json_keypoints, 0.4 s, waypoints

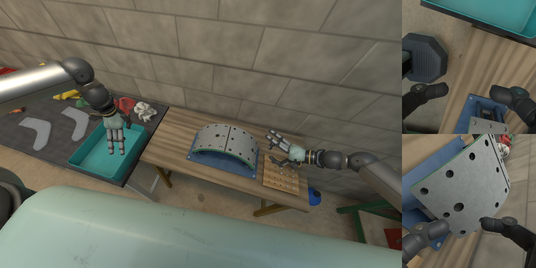R 499 -257 1014, 28 81 -51, 47 35 81, 35, tips 0 -32 130, 23 99 132, 0 21 131, -23 102 130. L 434 413 1094, 0 -1 -100, 99 10 0, 45, tips 0 33 129, 23 -103 129, 0 -31 131, -23 -102 130. Base. Head 10 56. Camera 124 12 1650, 55 10 -83, 17 -98 0
{"right": {"points": [465.4, -354.2, 1075.6, 485.6, -266.6, 991.5, 511.8, -247.1, 1036.4], "thumb": [0.0, -32.0, 129.9], "index": [23.0, 98.9, 132.5], "middle": [0.0, 21.2, 130.9], "ring": [-23.0, 102.1, 129.6]}, "left": {"points": [433.9, 414.5, 1214.4, 466.9, 416.6, 1094.5, 401.8, 409.8, 1094.3], "thumb": [0.0, 32.5, 129.2], "index": [23.0, -102.8, 129.1], "middle": [0.0, -30.6, 130.6], "ring": [-23.0, -102.1, 129.5]}, "base": [0.0, 0.0, 0.000], "head": [0.173, 0.977]}

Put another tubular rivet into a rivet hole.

{"right": {"points": [474.7, -357.0, 1068.4, 487.0, -299.5, 961.6, 493.6, -266.7, 988.6], "thumb": [0.0, -21.8, 128.8], "index": [23.0, 102.5, 128.9], "middle": [0.0, 18.0, 130.8], "ring": [-23.0, 102.3, 129.3]}, "left": {"points": [434.2, 414.8, 1214.2, 467.1, 416.7, 1094.3, 402.1, 409.9, 1094.1], "thumb": [0.0, 32.5, 129.4], "index": [23.0, -103.0, 129.0], "middle": [0.0, -31.3, 131.3], "ring": [-23.0, -102.3, 129.3]}, "base": [-0.1, 0.0, 0.000]}
